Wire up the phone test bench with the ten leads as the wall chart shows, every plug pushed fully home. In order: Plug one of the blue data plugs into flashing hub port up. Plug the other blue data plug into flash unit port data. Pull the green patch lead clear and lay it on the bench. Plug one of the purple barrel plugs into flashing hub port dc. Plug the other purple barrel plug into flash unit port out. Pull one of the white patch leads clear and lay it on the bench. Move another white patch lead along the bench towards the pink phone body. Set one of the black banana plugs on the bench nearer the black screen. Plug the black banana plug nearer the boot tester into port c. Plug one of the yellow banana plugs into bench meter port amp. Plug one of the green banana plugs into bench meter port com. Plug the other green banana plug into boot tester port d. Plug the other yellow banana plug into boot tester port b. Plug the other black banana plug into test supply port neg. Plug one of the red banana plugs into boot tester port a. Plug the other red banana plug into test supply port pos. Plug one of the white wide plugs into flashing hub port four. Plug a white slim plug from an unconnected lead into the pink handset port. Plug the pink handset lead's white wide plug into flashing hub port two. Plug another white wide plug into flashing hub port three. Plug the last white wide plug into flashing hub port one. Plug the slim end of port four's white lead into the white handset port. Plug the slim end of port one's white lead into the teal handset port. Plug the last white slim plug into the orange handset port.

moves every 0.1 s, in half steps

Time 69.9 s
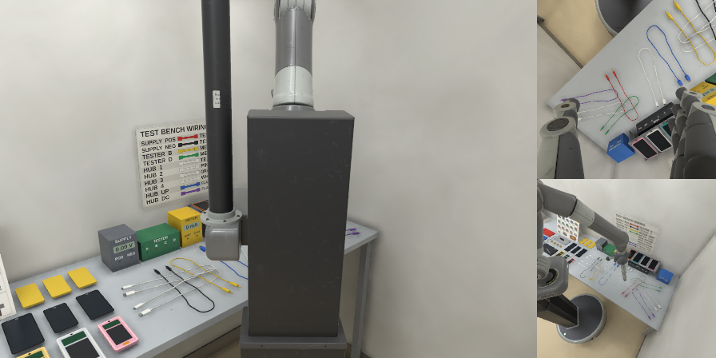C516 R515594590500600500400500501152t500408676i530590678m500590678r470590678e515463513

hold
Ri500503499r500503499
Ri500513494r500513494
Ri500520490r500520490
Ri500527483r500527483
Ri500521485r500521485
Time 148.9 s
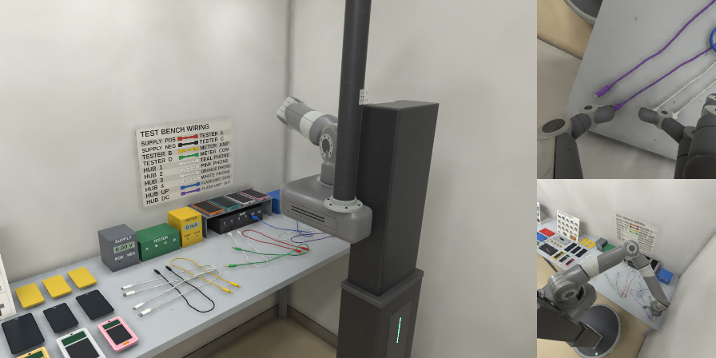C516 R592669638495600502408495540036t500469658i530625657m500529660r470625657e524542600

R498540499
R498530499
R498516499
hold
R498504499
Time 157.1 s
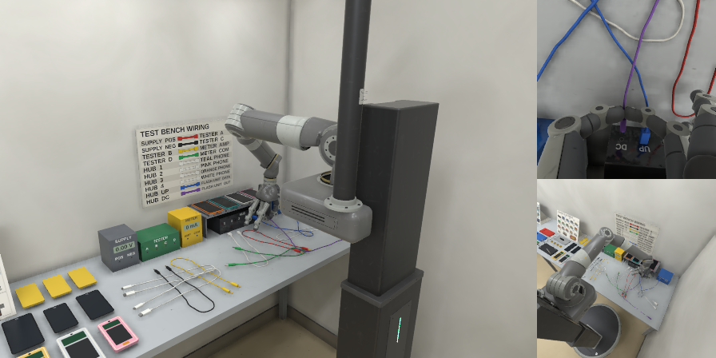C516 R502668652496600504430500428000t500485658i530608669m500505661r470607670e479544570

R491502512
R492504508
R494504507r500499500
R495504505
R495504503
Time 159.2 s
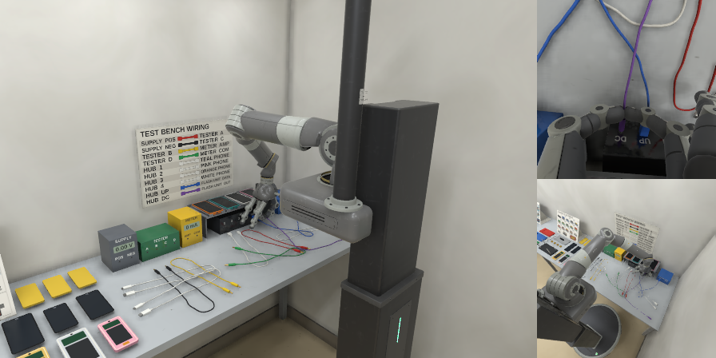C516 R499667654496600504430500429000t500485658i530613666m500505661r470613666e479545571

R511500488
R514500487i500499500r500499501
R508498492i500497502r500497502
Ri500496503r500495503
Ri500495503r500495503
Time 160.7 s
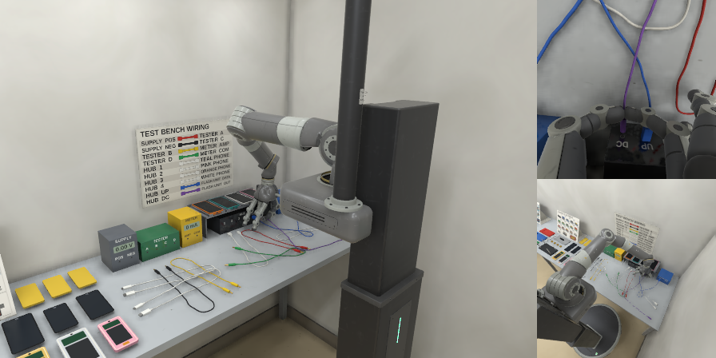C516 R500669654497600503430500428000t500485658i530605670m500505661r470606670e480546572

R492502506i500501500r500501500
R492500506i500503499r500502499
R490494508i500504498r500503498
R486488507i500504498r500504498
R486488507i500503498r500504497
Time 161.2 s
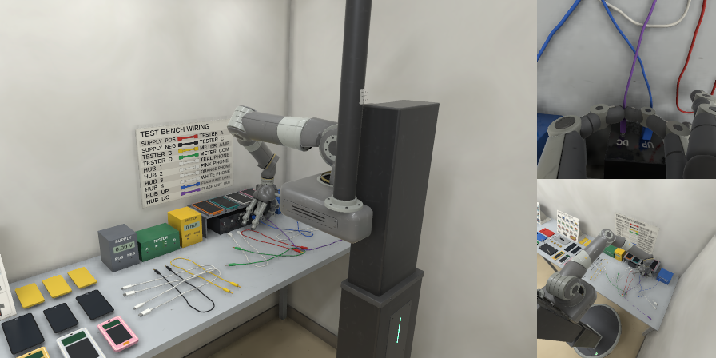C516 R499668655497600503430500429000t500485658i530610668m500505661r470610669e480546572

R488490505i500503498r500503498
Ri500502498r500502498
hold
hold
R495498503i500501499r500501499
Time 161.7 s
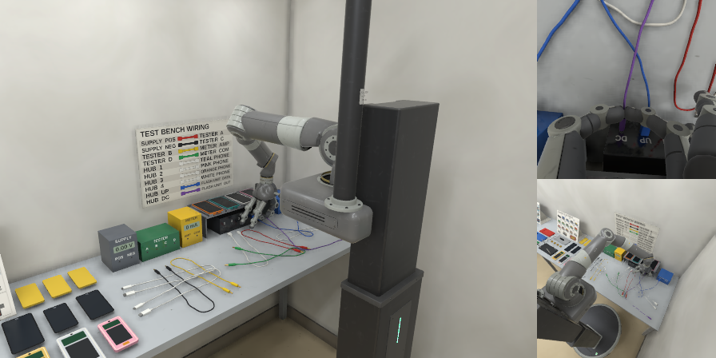C516 R499668654497600503430500429000t500485658i530613666m500505661r470613666e480545572

R500500500
R503500495
R506500491e495500495
R511500488e494502492
R514500487i500499501r500499501
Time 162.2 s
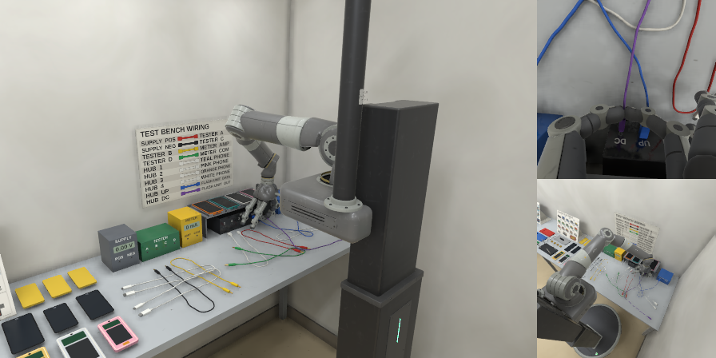C516 R500668653496600504430500428000t500485658i530613666m500505661r470613665e479545571

R508498492i500497502r500497502
Ri500495503r500496503
Ri500495503r500495503
Ri500496503r500496503
Ri500497502r500497502
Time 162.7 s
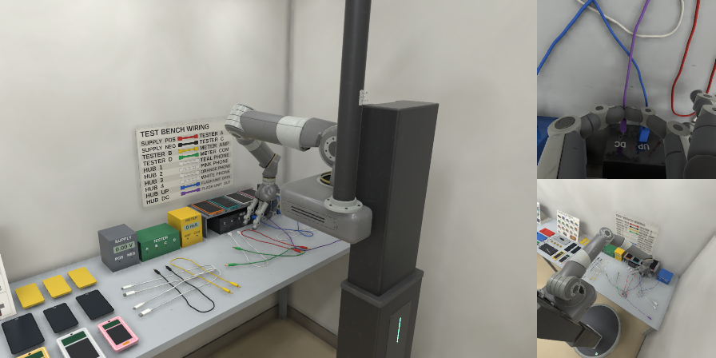C516 R501667652496600504430500428000t500485658i530608669m500505661r470608669e479545570

R501500504r500498502
R500502506r500498501
R498504508
R494504509
R494504507
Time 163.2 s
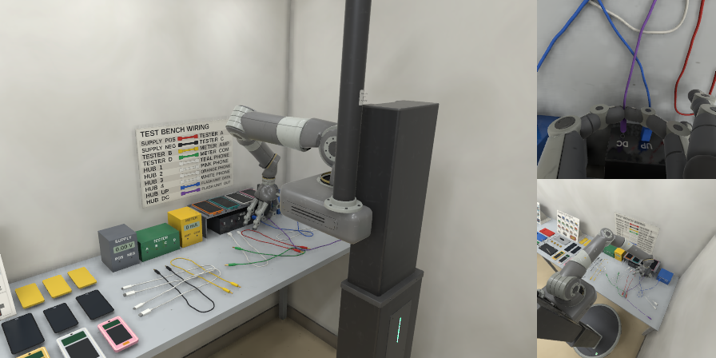C516 R500668653496600503430500428000t500485658i530606670m500505661r470605671e480546571

R495506505
R495504505
R495502505
R492500506r500501500
R492500506i500502499r500502499
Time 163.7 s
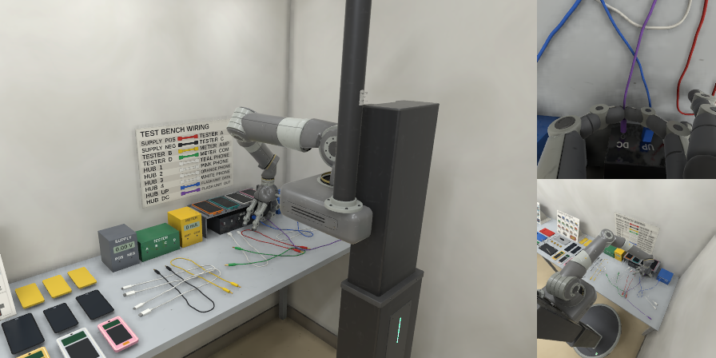C516 R500669654497600503430500429000t500485658i530606670m500505661r470606671e480547572

R490494506i500503498r500503498
R486490507i500504498r500504498
R486488507i500504498r500504497
R484488506i500504498r500503498
R491494504500498500500r500503498
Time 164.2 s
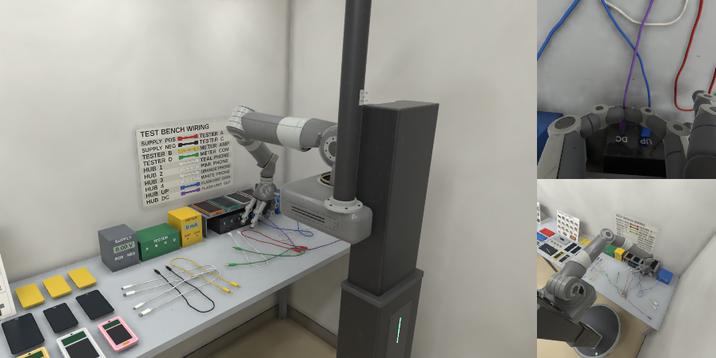C516 R498668655497600503430500429000t500485658i530612667m500505660r470611668e480546571

Rm500493496r500501499
Rt500505498r500499501
Rt500505497m500492495r500497502
Rt500506497i500499501m500491495r500496502
R496498501i500498501m500490494r500496503
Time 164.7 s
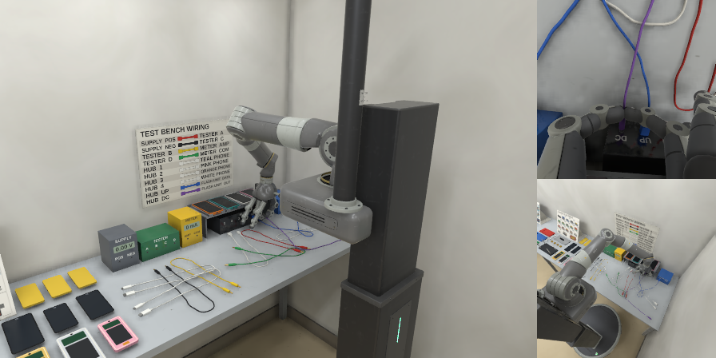C516 R498668655497600503431500428000t500485658i530613667m500505660r470608669e480546571

R500500500t500507496i500499501r500496502
R503500495m500489493r500496503
R509500490t500508496i500498501m500488493r500495502
R512500487t500507496i500498501m500489493r500494503
R511500488i500497502m500491494r500494503
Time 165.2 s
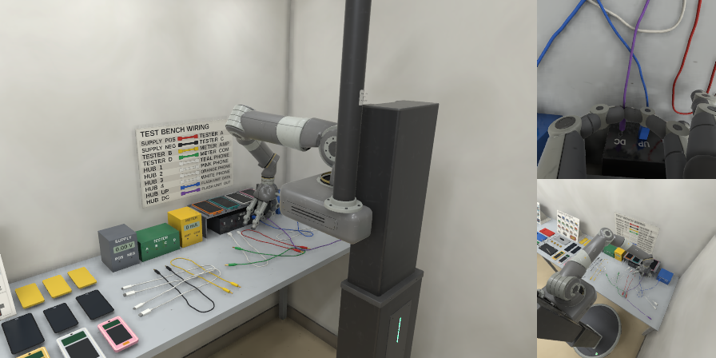C516 R500668653496600503431500428000t500485658i530610669m500505660r470602672e479545571

R508500492t500505497i500494504m500492495r500494503
Rm500492496r500495503
Ri500496502r500496502
hold
Ri500499501
R497500503500502500500i500496502
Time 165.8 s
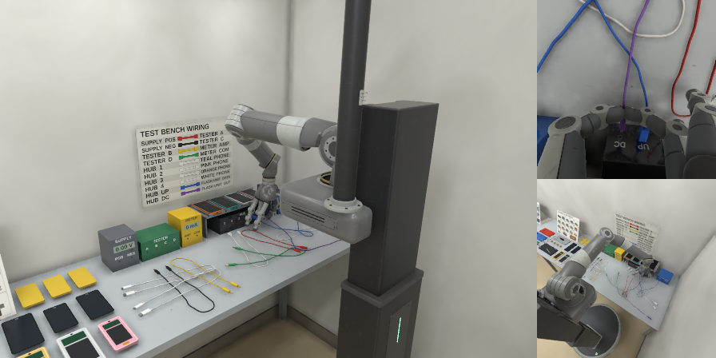C516 R501668652496600503431500428000t500485658i530604672m500505661r470595676e479545570

R496502507i500498501
R494504509i500501499
R494506509i500499500
R494506507
R495506505
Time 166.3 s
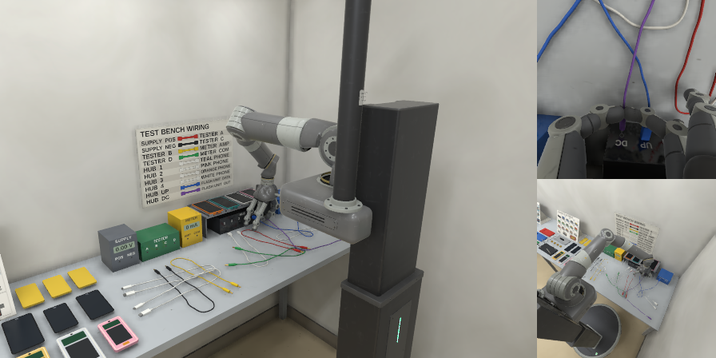C516 R500669654497600503430500429000t500485658i530601674m500505661r470595676e480546572

R495504505i500497501
R494502507t500506497i500497501m500491495
R492502506t500507496i500496501m500490493
R490500508t500508496i500497501m500488493
R488492507t500509495m500487491
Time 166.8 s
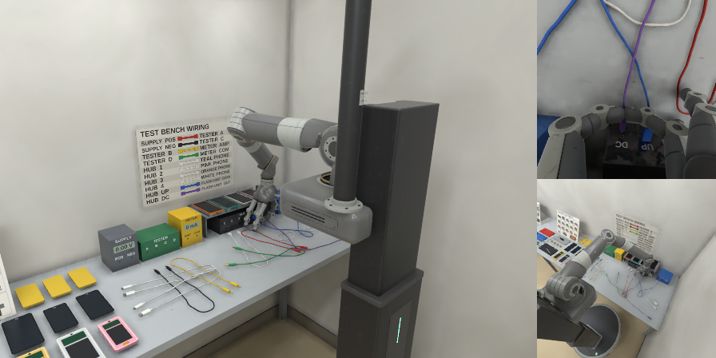C516 R499670654497600503430500428000t500485658i530595676m500505661r470595676e480547572

R487486509t500510494m500485490
R485484509
R483484510
Rm500484490
R492492506
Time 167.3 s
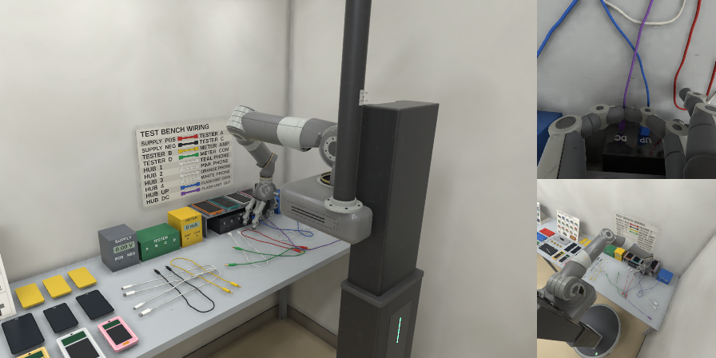C516 R498668655497600503430500429000t500485659i530595676m500505661r470595676e480546572

hold
hold
R489496510505494505500
R487496511508490508500
R482494514508488508500
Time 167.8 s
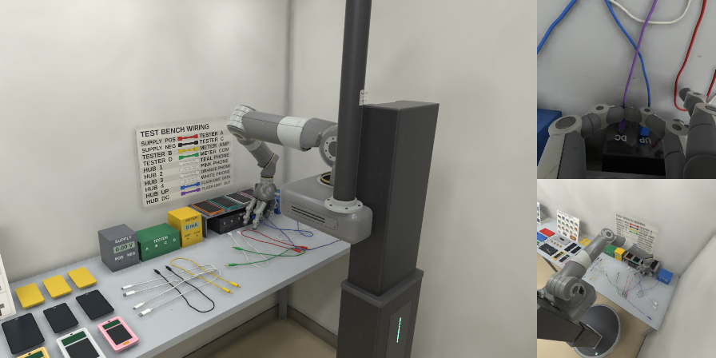C516 R498668655495600504432499427000t500485659i530595676m500504661r470595676e480545572

R478494515508488508500
R473492516t500510494i500501500m500487491r500501500
R468490519t500507496i500504498m500491494r500504498
R468492519t500506497i500509496m500493496r500509495
R468494519i500512494r500512494
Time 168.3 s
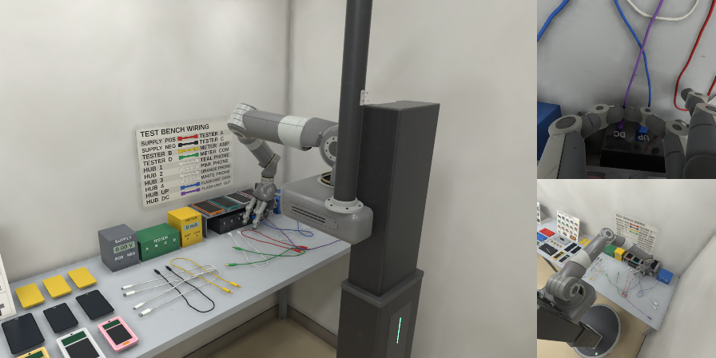C516 R497667656492599506435500424000t500485659i530599674m500505661r470599674e481545572

Ri500511494r500511494
Ri500508495r500508495
Ri500506496r500505496
hold
hold
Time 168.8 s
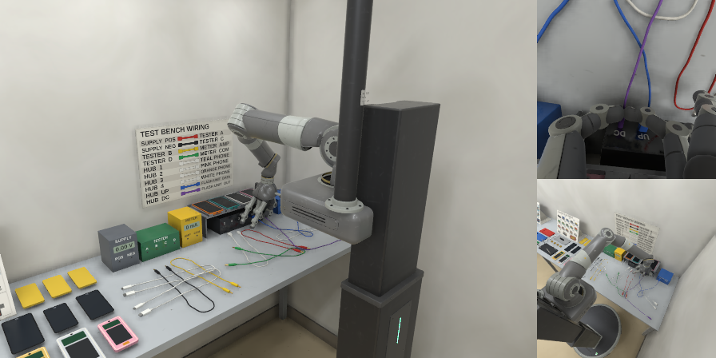C516 R497667656492599507435500424000t500485660i530612667m500505661r470612666e481544572

R468496519
R466496520
R465496522
R463496523
hold
hold
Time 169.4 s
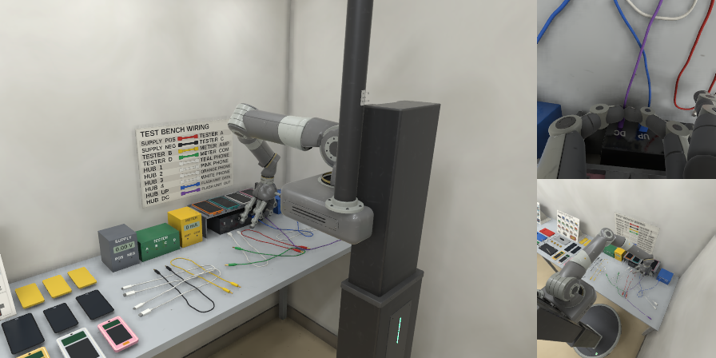C516 R497667656492599506435500424000t500485660i530612667m500505661r470612666e481545572

R477498509t500504497i500502498m500495497r500502499
R489498495t500498498i500506495m500505498r500506496
R491498494t500491499i500510492m500516499r500509493
R493498496t500490498i500509493m500520500r500510492
R498496499t500491499i500506495
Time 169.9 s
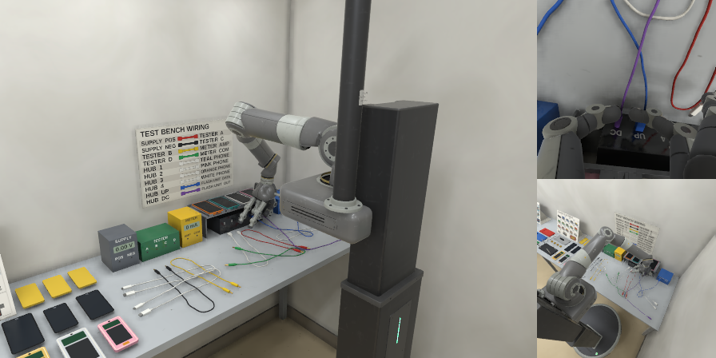C516 R496667654490599508436500423016t500478658i530621659m500517660r470621660e479543571

R502496499t500493499i500503497
R510488492t500495500e494494492
R521476483500502500500t500498500
R543468476498514499500t500501500i500501500
R567468472498526499500
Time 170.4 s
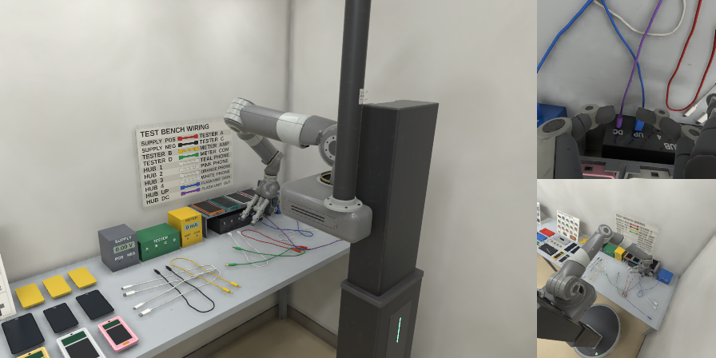C516 R502662651491599508433500426030t500471657i530625656m500525660r470625657e479538569

R584476472496538499500t500502501
R591484474494546498500
R595490475494550498500
R595494475496550499500e520492520
R596496473496552499500
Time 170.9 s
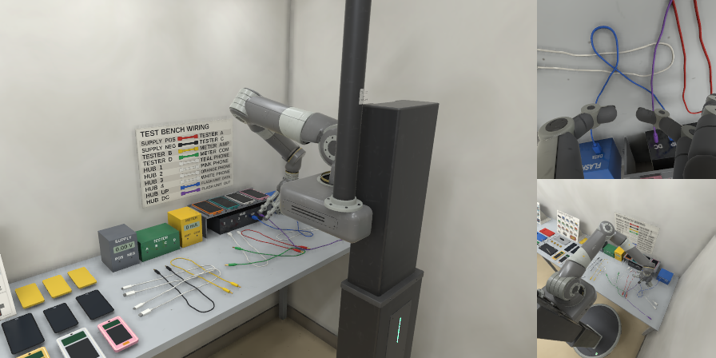C516 R527658644495600508408498462028t500473658i530625657m500525660r470625657e484532573

R595498475494552498500
R597498478494550498500
R597500476496550501500
R595500475496550501500e544498536
R595500475496550501500e546504537
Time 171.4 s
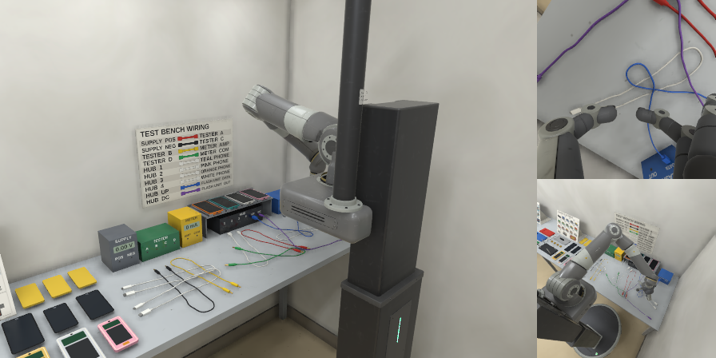C516 R554657636497600505401497511028t500473658i530625657m500525660r470625657e495530583

R597502476498550501500e552502538
R597504476498550501500e558504540
R597510476497550503500e566510542
R595516477497548503500
R586520479498544501500
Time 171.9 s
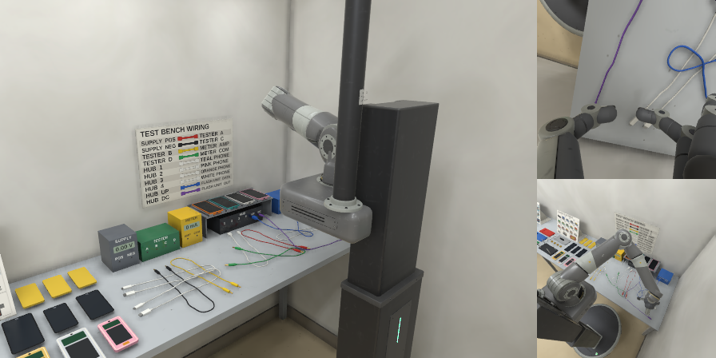C516 R579659630497600504415495553028t500473658i530625657m500525660r470625657e512531594

R575518482498538501500
R557516486499526502500
R540512490500512500500
R518506494501504498500
hold
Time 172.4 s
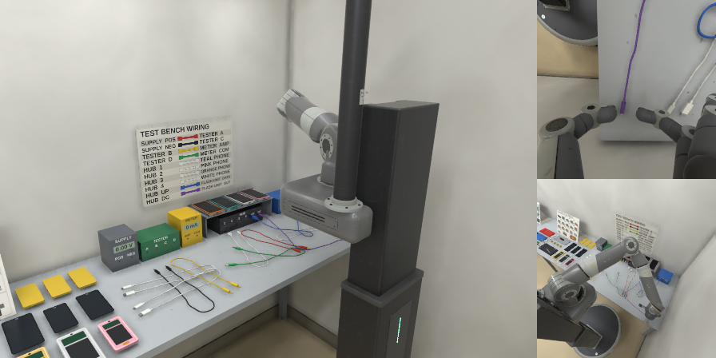C516 R595664626496600504432495573028t500473658i530625657m500525660r470625657e524534599

R500500500
hold
hold
hold
R499510498t500504500m500495500
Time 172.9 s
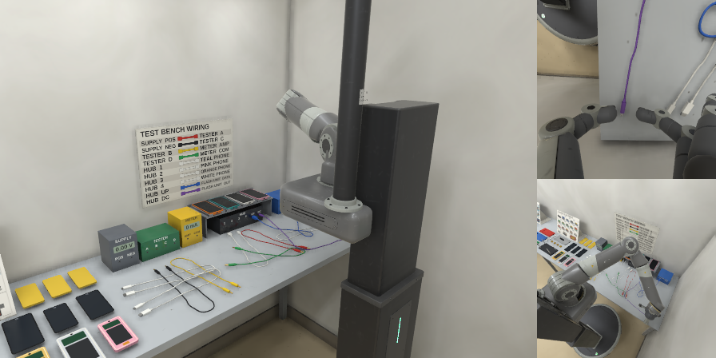C516 R595664626497600504432495573028t500473658i530625657m500525660r470625657e523534599

R501524498500502500500
R500538500t500501500m500499500
R500546500500502500500t500501499i500499501m500498499r500498502e505536505
R501540498500502500500t500502499i500499500m500499500r500499500e505534505
R500528500t500500499m500498499r500499501
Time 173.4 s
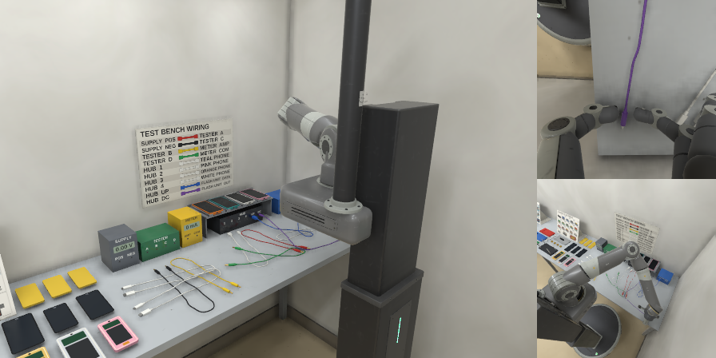C516 R595673626497600504433495574021t500476658i530624657m500521659r470624657e525542600

R500514500t500502499i500498501m500495499r500496503
R501506498t500501500i500504497m500499500r500501499
Rt500502500i500504497m500497499r500499501
Rt500500501i500503497m500502501r500503497
Ri500504496
